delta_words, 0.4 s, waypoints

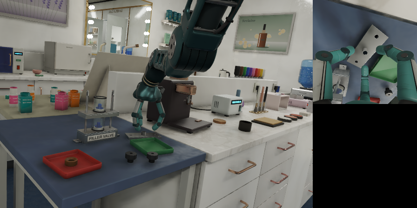R -17 235 862, 0 100 0, 46 0 -89, 54, tips 0 -34 153, 31 18 152, -31 18 152. Camera 1160, 2 18 98, 99 -11 0

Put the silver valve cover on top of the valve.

R down 13 ccw 1 close 22t500511500i490494500m510494500
